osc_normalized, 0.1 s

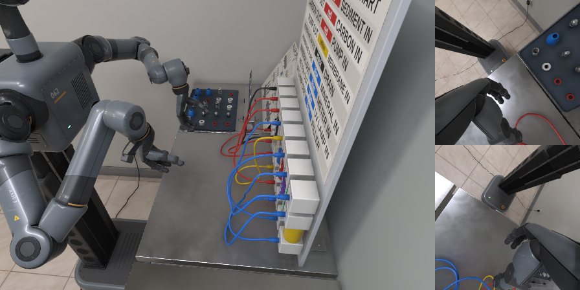R 451 -134 221, 73 13 -67, -67 37 -65, 67, tips 17 5 124, 27 88 125, 6 89 125, -16 89 121. L 476 205 142, 75 -7 -65, 66 15 74, 67, tips 17 -5 124, 27 -88 124, 6 -89 124, -16 -89 121. Base. Camera 662 -669 791, -10 74 -67, 99 10 -3

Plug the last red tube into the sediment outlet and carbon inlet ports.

done
